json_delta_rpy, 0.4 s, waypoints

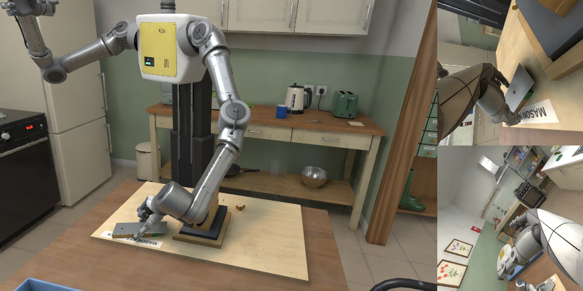R 556 -81 1474, 5 100 -3, 98 -6 -18, 104, tips 9 -10 133, 25 112 135, 7 113 135, -11 113 131. L 532 319 808, 40 -47 -79, 76 65 0, 47, tips 11 -7 134, 16 -94 135, 7 -47 80, -11 -44 71. Camera 1005 912 1370, -78 -51 -35, -56 83 4

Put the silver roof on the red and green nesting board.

{"right": {"position": {"x": -0.2, "y": 0.2, "z": 0.2}, "rotation": {"roll": 0.0, "pitch": -0.1, "yaw": 0.0}}, "left": {"position": {"x": -0.4, "y": 0.7, "z": 0.8}, "rotation": {"roll": 0.2, "pitch": 0.2, "yaw": -0.4}, "grip": 0.29, "thumb": {"thumb_x": 1.5, "thumb_y": -13.1, "thumb_z": 0.1}, "index": {"index_x": 0.0, "index_y": 9.4, "index_z": 0.0}, "middle": {"middle_x": 0.0, "middle_y": -0.4, "middle_z": -0.2}, "ring": {"ring_x": 0.0, "ring_y": -0.3, "ring_z": -0.7}}}
